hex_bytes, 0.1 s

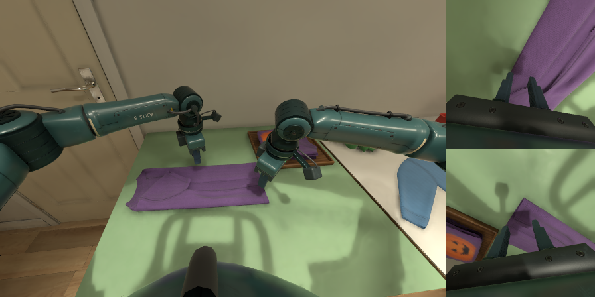R 126 365 304, -2 99 16, -65 11 -75, 44. L -93 381 409, -2 100 9, 36 9 -93, 29. Base. Head -6 40. Camera 1242, 0 65 76, 100 0 0

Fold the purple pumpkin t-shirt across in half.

81381381F8107EE8DE9A386B83080B80B817719B33800800800800800
